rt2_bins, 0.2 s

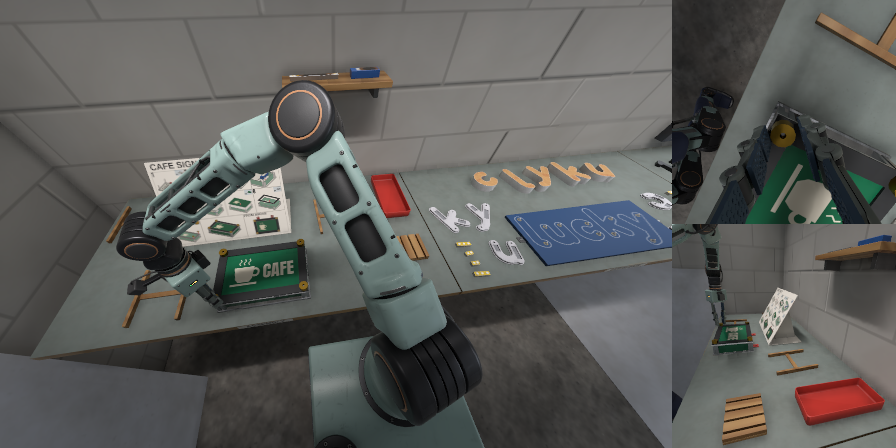R 283 428 88, 0 1 -100, 74 67 1, 33. Base. Head -8 50. Camera -4 123 690, 63 -9 -77, -15 -99 0

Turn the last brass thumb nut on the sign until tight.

0 128 129 128 128 127 213 194 128 128 128 128 128
